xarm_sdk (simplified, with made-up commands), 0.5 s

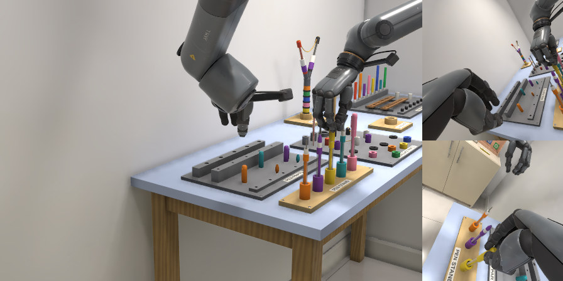R 398 -208 147, 0 0 -100, 46 89 0, 2, tips 17 37 122, 24 54 124, 6 57 124, -13 41 62. L 487 87 207, 17 -48 -86, -50 71 -50, 14, tips 17 -32 124, 25 -62 124, 6 -62 125, -14 -63 121. Camera -12 1062 491, 48 -83 -28, -87 -50 -1
right.set_servo_cartesian([398.5, -207.7, 146.8, 179.9, 0.1, 152.3])
right.set_gripper_position(18)
right.move_thumb(17.3, 36.7, 122.5)
right.move_index(24.1, 54.1, 123.9)
right.move_middle(5.6, 56.6, 123.6)
right.move_ring(-13.3, 41.1, 62.4)
left.set_servo_cartesian([486.8, 87.1, 206.8, -150.0, -7.1, -148.8])
left.set_gripper_position(124)
left.move_thumb(16.6, -31.7, 124.1)
left.move_index(24.9, -62.1, 124.5)
left.move_middle(5.6, -62.4, 124.9)
left.move_ring(-14.0, -62.6, 121.2)

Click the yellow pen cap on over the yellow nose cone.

right.set_servo_cartesian([396.5, -211.1, 130.0, 180.0, 0.0, 152.4])
right.set_gripper_position(0)
right.move_thumb(21.5, 68.9, 107.0)
right.move_index(23.2, 36.7, 116.3)
right.move_middle(5.6, 41.0, 116.1)
right.move_ring(-13.3, 41.8, 57.5)
left.set_servo_cartesian([486.7, 87.0, 206.8, -150.0, -7.1, -148.8])
left.set_gripper_position(122)
left.move_thumb(16.9, -31.2, 123.5)
left.move_index(24.5, -61.8, 125.3)
left.move_middle(5.6, -62.8, 124.5)
left.move_ring(-14.4, -62.5, 121.2)
